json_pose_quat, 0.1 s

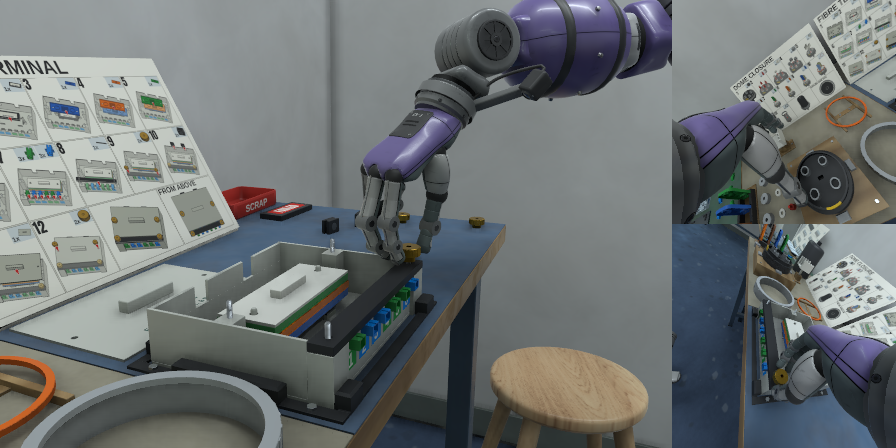R 336 -157 71, 0 -2 -100, 50 87 -1, 28, tips 15 25 124, 24 68 126, 7 68 125, -10 41 64. L 412 353 255, 0 0 -100, -100 0 0, 96, tips 15 12 123, 21 -106 124, 4 -106 125, -13 -107 122. Base. Camera 156 400 245, 41 -88 -25, -91 -42 -1
{"right": {"position": [0.336, -0.157, 0.071], "rotation": [0.003, 0.258, 0.966, -0.007], "gripper": 0.028, "thumb": [0.015, 0.025, 0.124], "index": [0.024, 0.068, 0.126], "middle": [0.007, 0.068, 0.125], "ring": [-0.010, 0.041, 0.064]}, "left": {"position": [0.412, 0.353, 0.255], "rotation": [0.001, -0.707, 0.707, 0.001], "gripper": 0.096, "thumb": [0.015, 0.012, 0.123], "index": [0.021, -0.106, 0.124], "middle": [0.004, -0.106, 0.125], "ring": [-0.013, -0.107, 0.122]}, "base": [0.000, 0.000, 0.000]}

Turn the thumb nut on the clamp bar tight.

{"right": {"position": [0.336, -0.157, 0.072], "rotation": [0.001, 0.008, 1.000, -0.001], "thumb": [0.014, 0.025, 0.124], "middle": [0.007, 0.069, 0.125], "ring": [-0.010, 0.040, 0.066]}, "left": {"position": [0.411, 0.353, 0.255]}}
